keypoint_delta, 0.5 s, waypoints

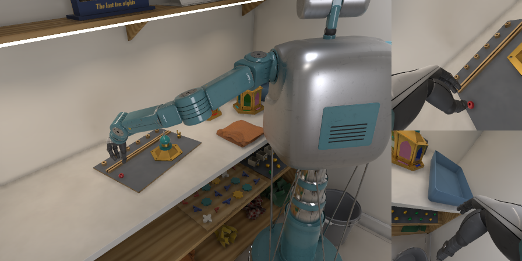R 662 591 1333, 0 100 0, -8 0 100, 96, tips 15 -12 123, 21 106 124, 4 106 125. L -341 638 919, 1 100 0, 74 -1 -67, 30, tips 15 -24 124, 21 -69 125, 4 -69 125. Base. Camera 733, -3 50 87, 100 6 0

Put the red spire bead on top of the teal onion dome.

R500500500 L492545492504500500491500499t500500500i500500500m500500500 B500500500
